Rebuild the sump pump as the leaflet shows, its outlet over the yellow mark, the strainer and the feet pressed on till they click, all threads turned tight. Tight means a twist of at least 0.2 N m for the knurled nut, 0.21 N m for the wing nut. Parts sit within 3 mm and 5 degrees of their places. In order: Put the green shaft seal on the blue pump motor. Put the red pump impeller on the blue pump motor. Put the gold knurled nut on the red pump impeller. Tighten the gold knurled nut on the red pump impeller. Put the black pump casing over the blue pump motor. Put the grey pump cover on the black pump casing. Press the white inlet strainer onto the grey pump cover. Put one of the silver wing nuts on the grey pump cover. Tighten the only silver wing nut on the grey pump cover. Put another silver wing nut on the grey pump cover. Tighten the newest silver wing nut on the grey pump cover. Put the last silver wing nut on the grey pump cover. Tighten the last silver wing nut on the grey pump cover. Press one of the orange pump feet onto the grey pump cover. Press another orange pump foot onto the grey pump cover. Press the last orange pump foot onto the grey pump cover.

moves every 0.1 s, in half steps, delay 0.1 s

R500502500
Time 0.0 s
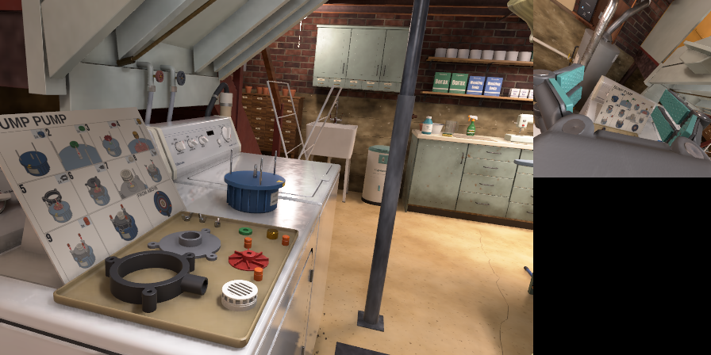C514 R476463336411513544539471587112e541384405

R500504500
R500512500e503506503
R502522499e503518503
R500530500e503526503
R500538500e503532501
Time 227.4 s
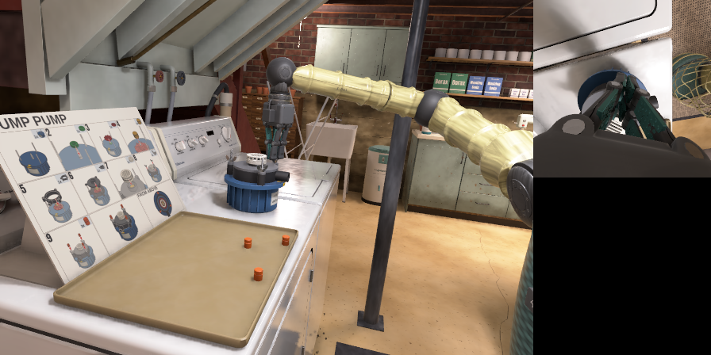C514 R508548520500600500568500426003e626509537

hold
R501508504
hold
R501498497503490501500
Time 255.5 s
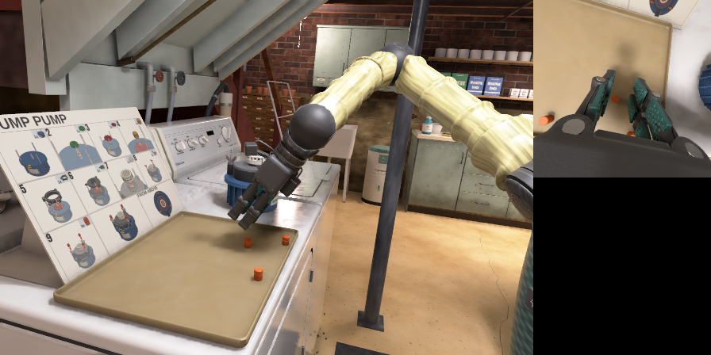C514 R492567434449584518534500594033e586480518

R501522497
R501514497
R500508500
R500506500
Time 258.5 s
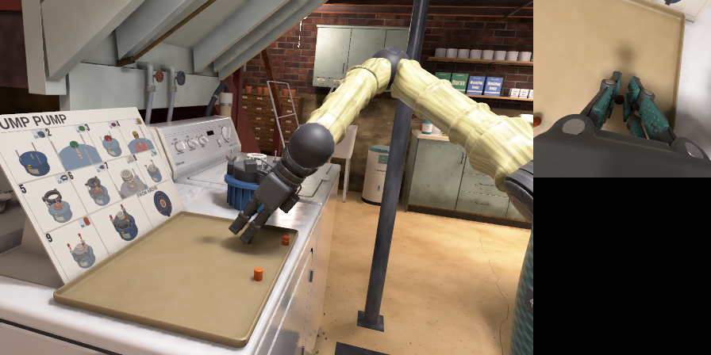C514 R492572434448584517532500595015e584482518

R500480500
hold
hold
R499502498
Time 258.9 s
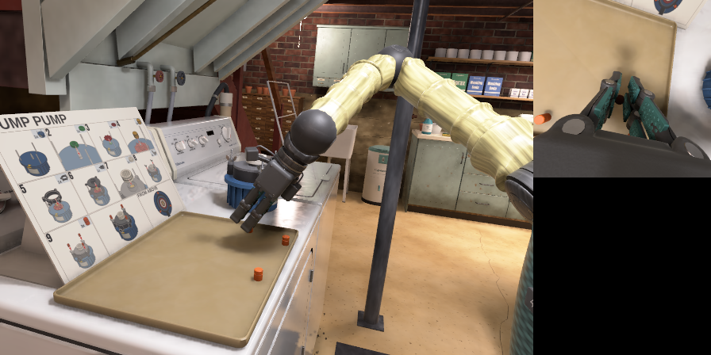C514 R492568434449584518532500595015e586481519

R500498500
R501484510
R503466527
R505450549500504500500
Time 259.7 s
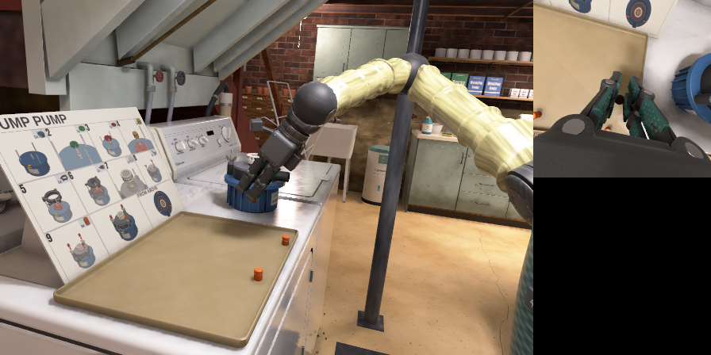C514 R494551451449584518534501594015e607488528

R506436576502506499500
R507438580e550542523
R506442585503504501500e541562526
R506456591502506499500e536566525
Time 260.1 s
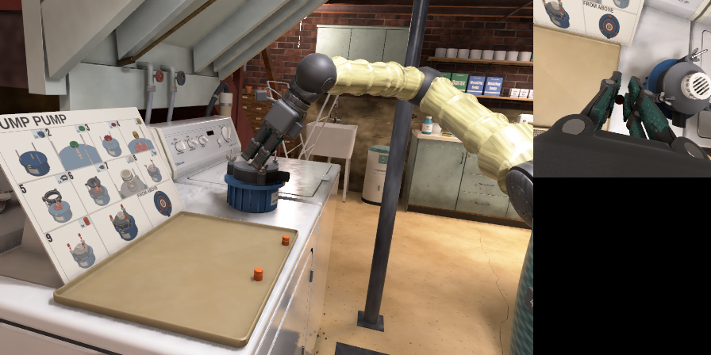C514 R495538466449584519537501593015e616495533

R507474593502506499500e533564520
R506492572e527556516
R505510549503504501500e516540509
R500518523
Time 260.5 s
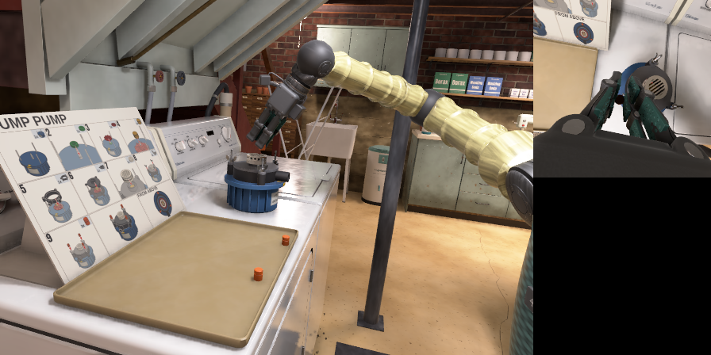C514 R497532487450584521540501592015e625512538

R500520506500502500500
R501516497
R499510498
hold
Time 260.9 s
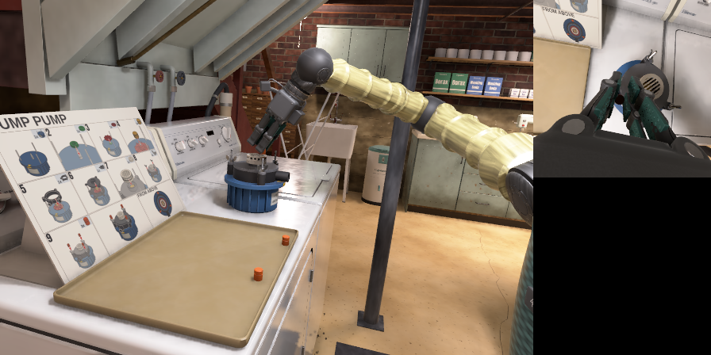C514 R497535489450584522541500591015e625513538

hold
hold
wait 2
R501506504
R503512508
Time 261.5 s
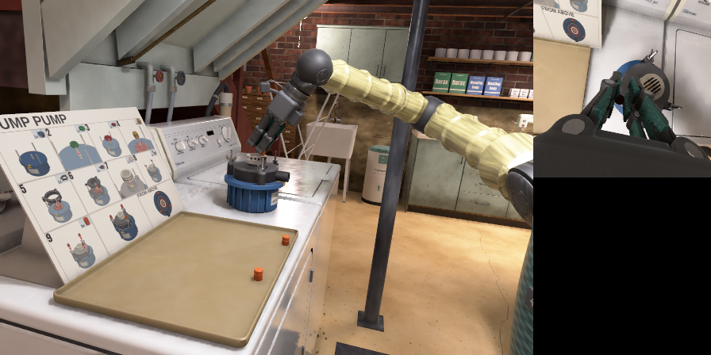C514 R497536489450584522541500591015e625513538

R502512506
R500510500
R499510498
R501510497
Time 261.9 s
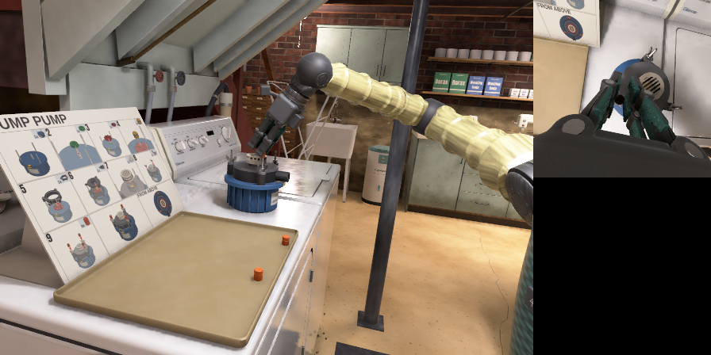C514 R497538490450584522541500591015e626515539

R501512497
R499514498
R499516498
hold
hold
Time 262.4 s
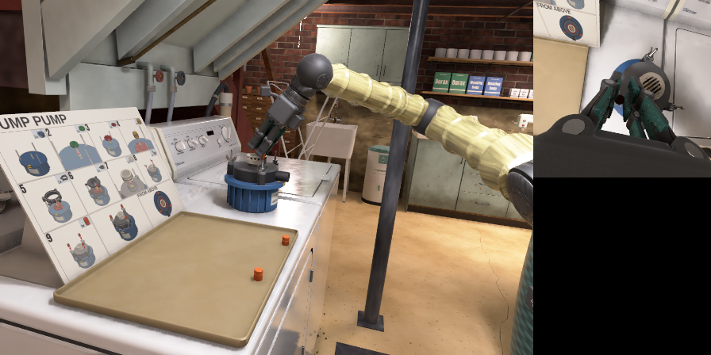C514 R497538490450583522541500591015e626515539

R499508498
R499502498
R499500498
hold
R502502499
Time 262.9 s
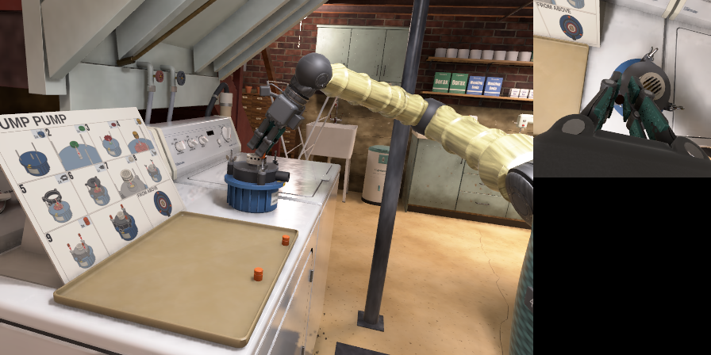C514 R497538490450584522541500591015e626515539

R502504499
R499504498
R497504499
R497504497
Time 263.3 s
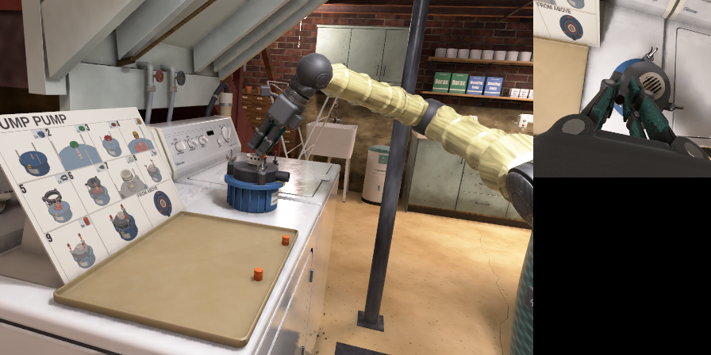C514 R497538490450584522541500591015e626515539

R499504496
R501504497
R504504499
R504506501
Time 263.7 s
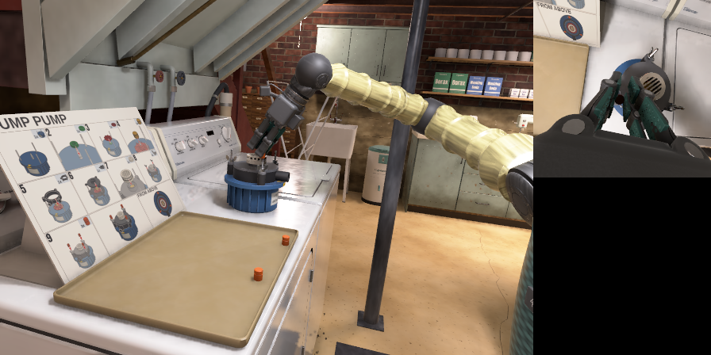C514 R497538490450584522541500591015e626515539

R501506502
R499506503
R496504501
R497506499
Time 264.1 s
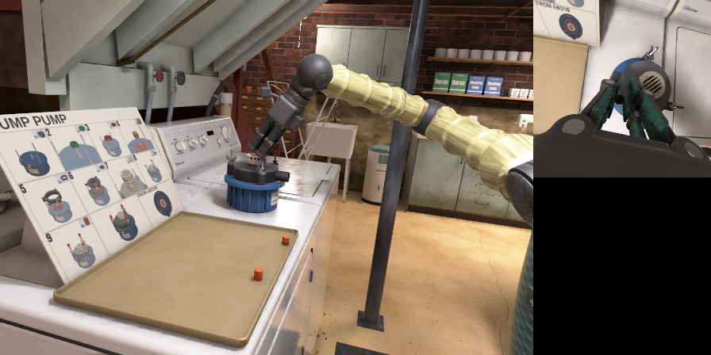C514 R497539490450584522541501591015e626516539

R497510497
hold
hold
hold
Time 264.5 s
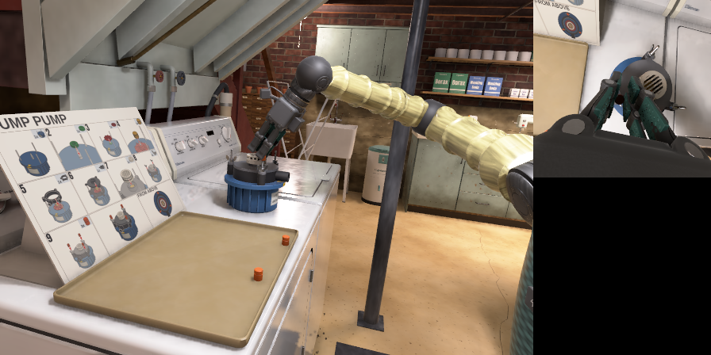C514 R497540490450584522541500591015e626516539

R497512499
R496522499
R494524500
R492524501
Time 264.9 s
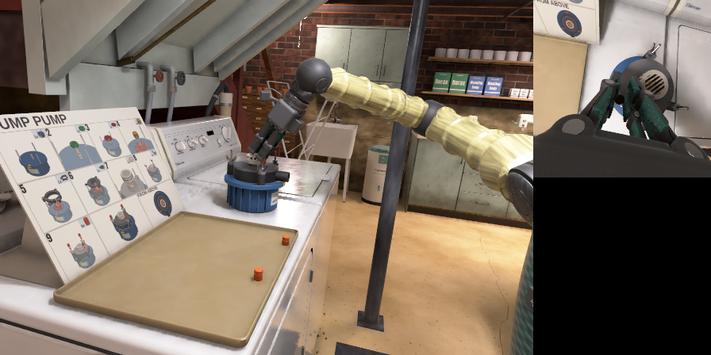C514 R497541490450584522541500591015e627516539

R490526501
hold
hold
R494514500
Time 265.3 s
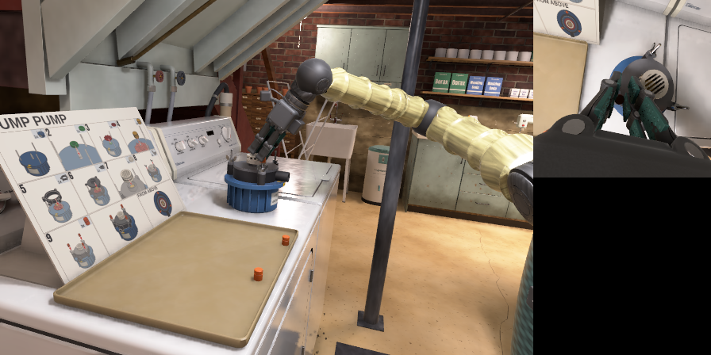C514 R497541490450584522541500591015e626516539

R497504499
R497498499
R497496499
R497494499
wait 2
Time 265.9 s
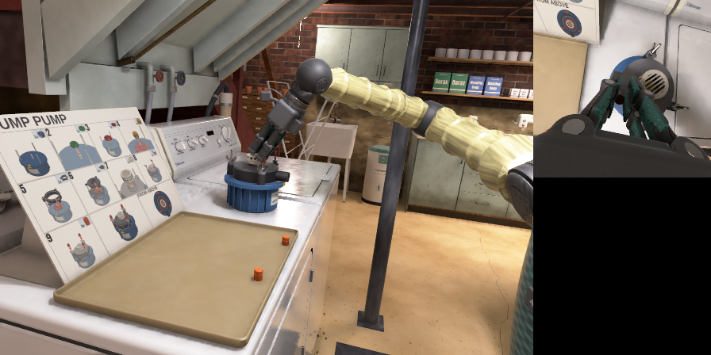C514 R497541490450584522541500591015e627517539

R497498499
R499500498501500502516
hold
R499502498
R499502498
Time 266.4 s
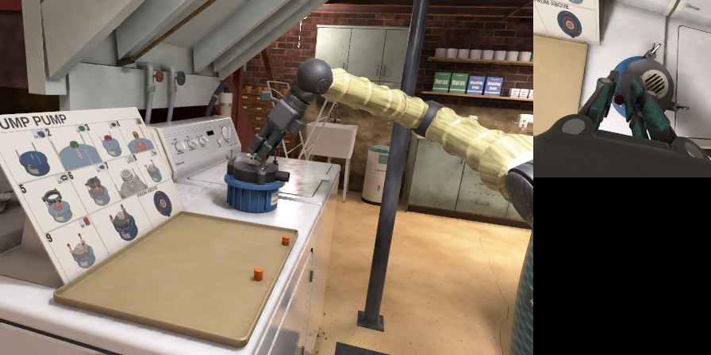C514 R497541490450584522541501591031e627517539

R499498498
R500480494
R500464483502498499500
R502464451502494499500
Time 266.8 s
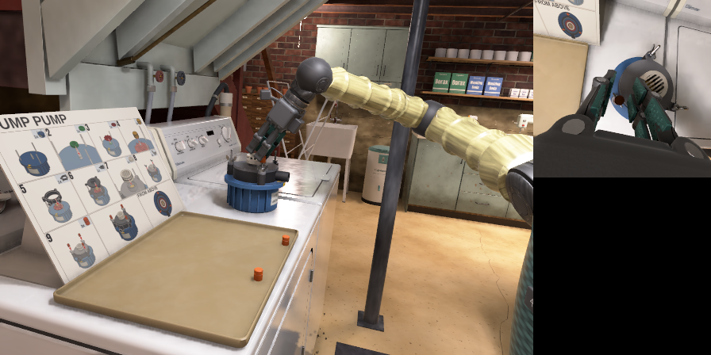C514 R497539490450584522541501591031e627516539

R501478419499492498500
R500502403499490498500
R500522398500490500500
R501534400500490500500
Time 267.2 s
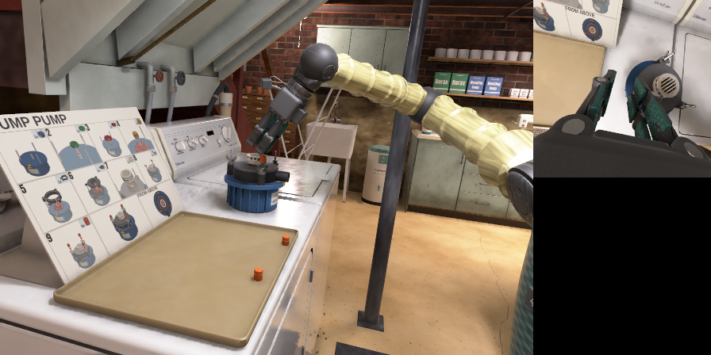C514 R497534475449584520536500593031e620505536

R501540400498488501500
R501542400498488501500e448460478
R501542400500490500500e440456474
R501540400500490500500e436454469
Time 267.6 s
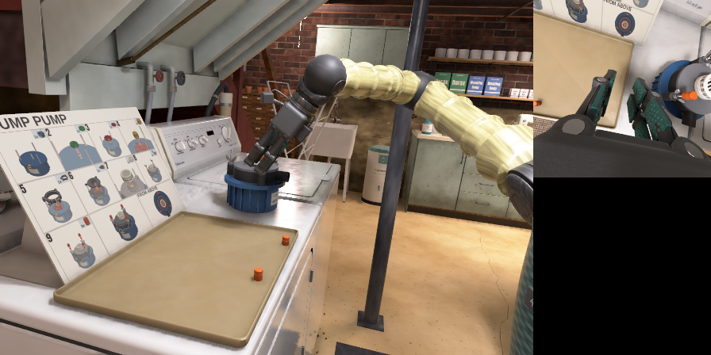C514 R498542453447584516528500596031e610495532

R501540400498488501500
R501540400498488501500
R501542400498488501500
R499540401500488500500
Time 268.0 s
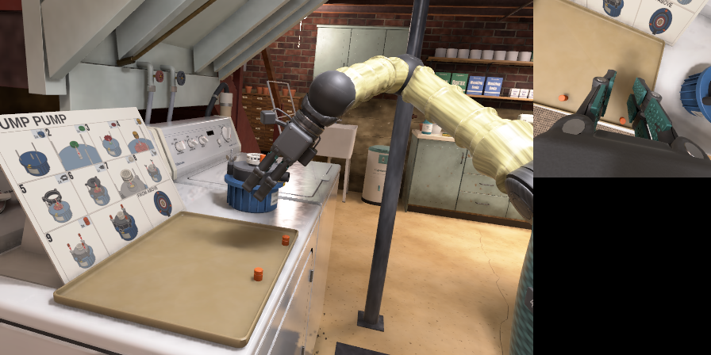C514 R498551428446583511520500598031e590482521

R499540401500490500500
R502542402498490501500
R500544409499490503500e419482444
R500548439499492503500
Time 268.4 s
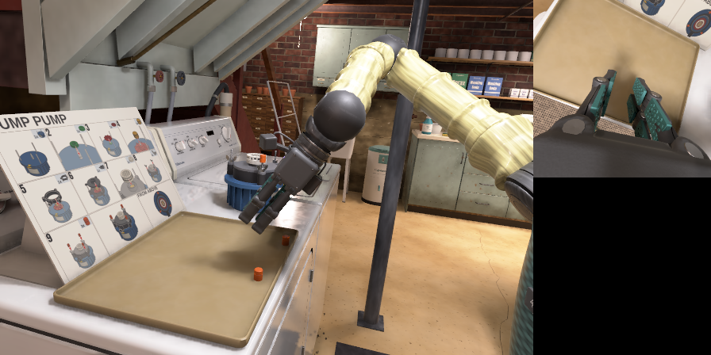C514 R498559409445583508513499599031e575475510

R500550468
R502542489
R501528497
R500516500
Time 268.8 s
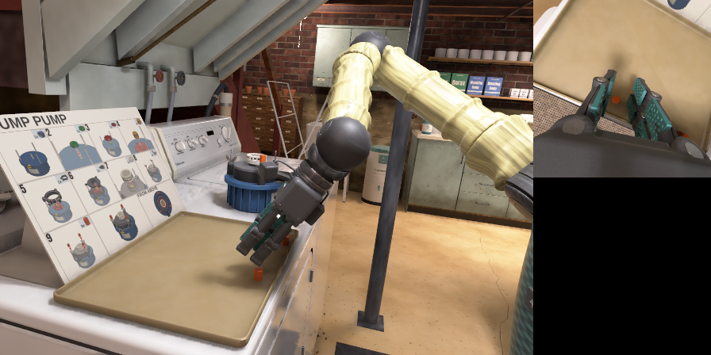C514 R498569400444583506510500600031e563477503

R500510500
hold
hold
hold
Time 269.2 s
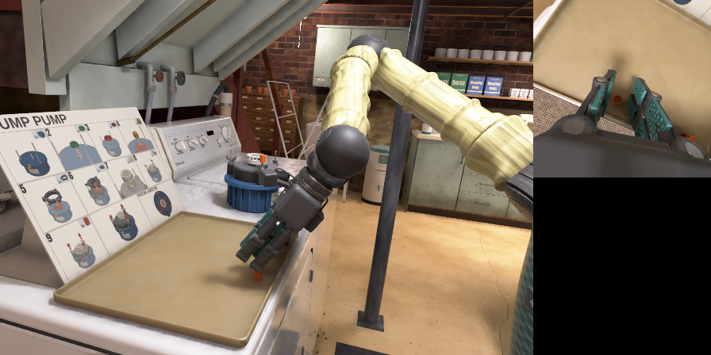C514 R498571400444583505510500600031e563478503

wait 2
R499512498
R499522498
R500526500501498497500
R500524500
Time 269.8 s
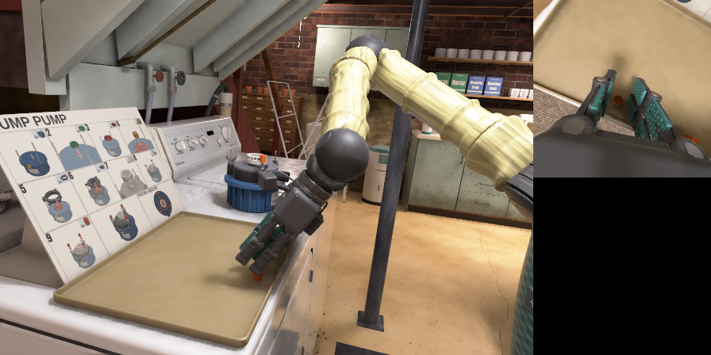C514 R498573400444583505510500600031e562479503

R500516500500500500500
R500510500
hold
hold
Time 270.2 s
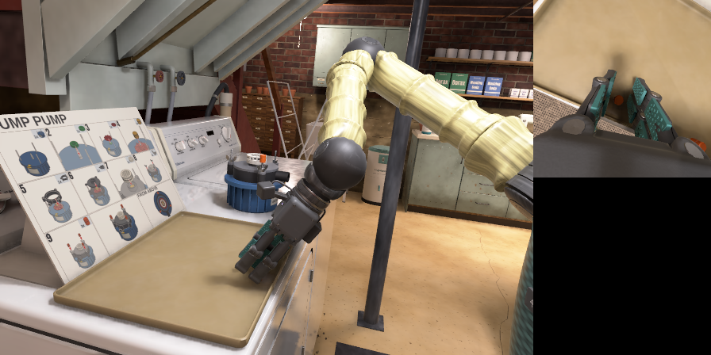C514 R498576400445583505509500600031e560480503

R501502497500500500476
hold
hold
hold
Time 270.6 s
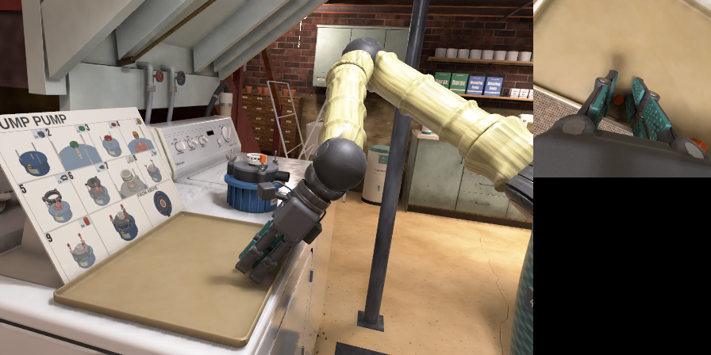C514 R498577400445583505509500600017e560480503

R500498500
R500484500
R500468500
R500462500
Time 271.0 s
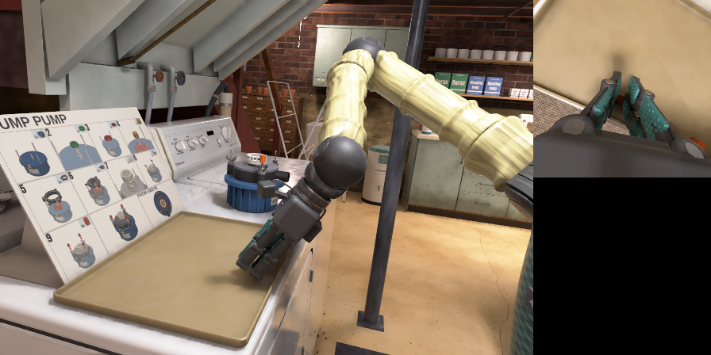C514 R498575400445583505509500600014e561479503

R499466498
R499480498
hold
hold
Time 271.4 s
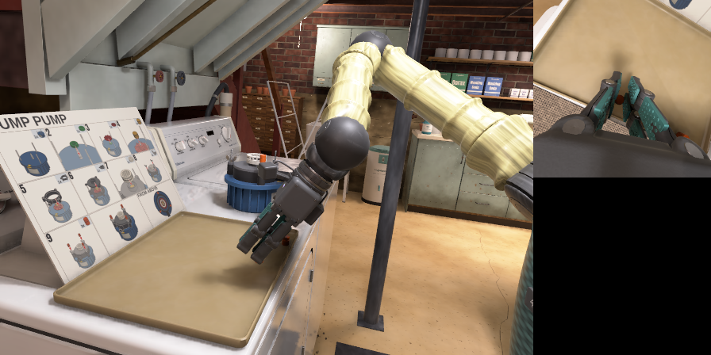C514 R498568400445583505509500600014e565476503

hold
R498488518500502500500
R493472541500504500500
R488462570499506498500e569514552
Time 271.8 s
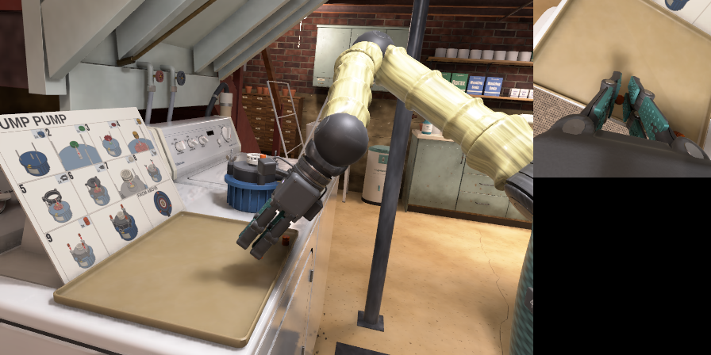C514 R497566403445583506510500599014e567476505

R483458591500510500500e581524563
R480458600500510500500
R480458600502510499500
R479456598502512499500
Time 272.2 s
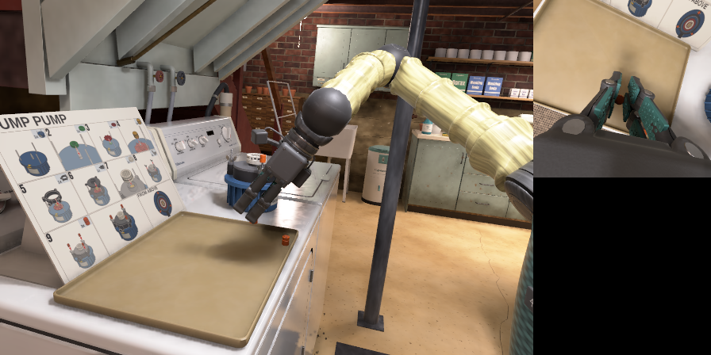C514 R493555426446584509517500599014e587483520

R480454600502512499500
R480456600500510500500
R480456600500510500500
R480456600503510501500e549532525
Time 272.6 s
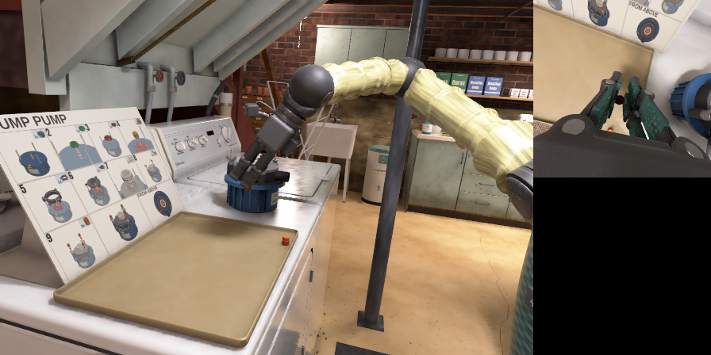C514 R489546446447584512524501597014e599488526

R478456601503512501500e541530522
R478460601503512501500e536526517
R479464603503510501500
R479470605503510501500
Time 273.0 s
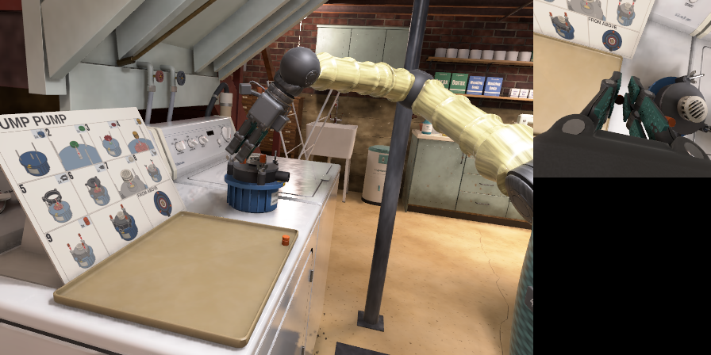C514 R485537468448584517531501595014e609495532

R478476605502512499500
R478486605503512501500
R477492610503512501500
R478494612501512502500
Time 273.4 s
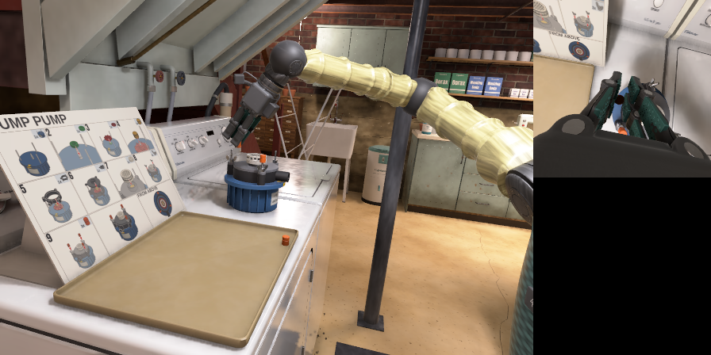C514 R480532492449584521539500592014e615501534

R478498605501512502500
R484508582503510501500
R489516553
R492520526503504501500
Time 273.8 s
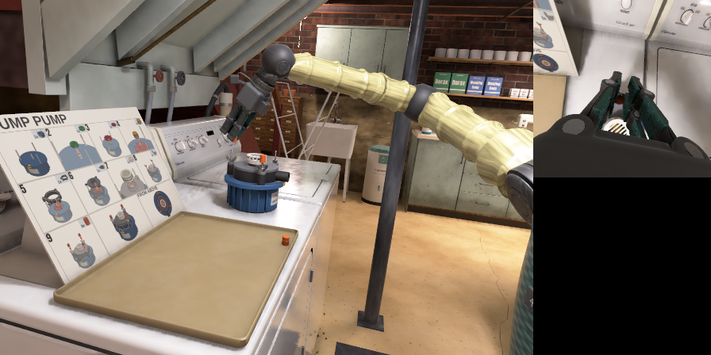C514 R476533513451583525545501589014e617505536

R498520505503502501500
R499516498
R501510497
hold
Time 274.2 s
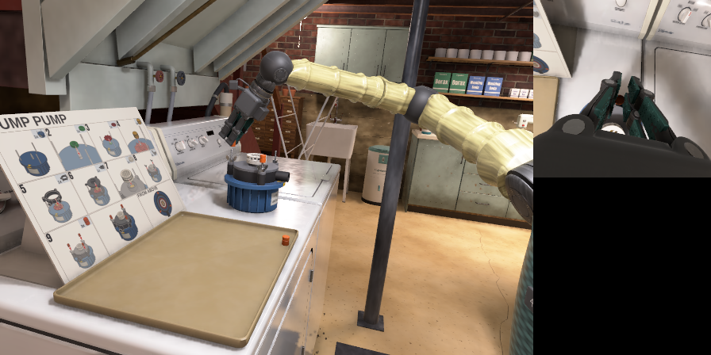C514 R475536515450583526546500589014e617506536

hold
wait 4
R499504496
R497508492
R498510494
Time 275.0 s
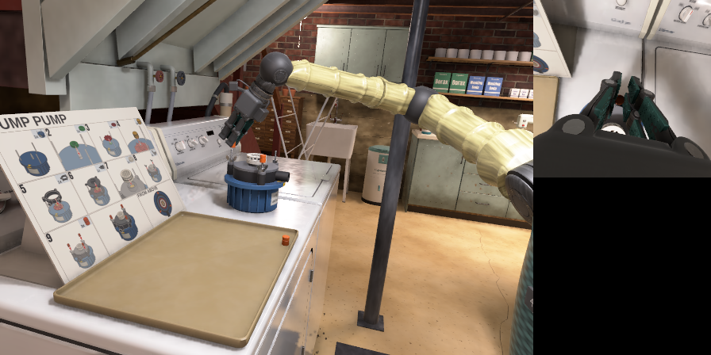C514 R475537515450583526546500589014e617507536

R501508497
R501508497
R499510498
R499512498
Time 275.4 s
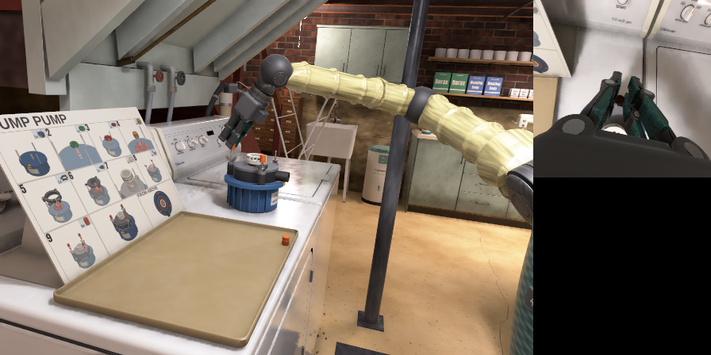C514 R475538514450583526546500589014e617507536

R499516498
hold
hold
R499508498
R499502498
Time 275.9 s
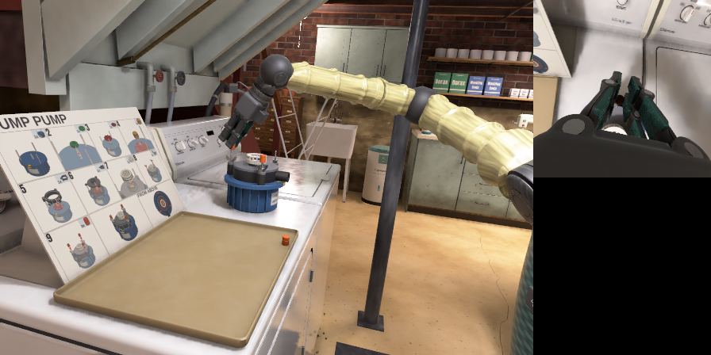C514 R475538514450582526546500589014e617507536

R499500498
hold
hold
R499504498
hold
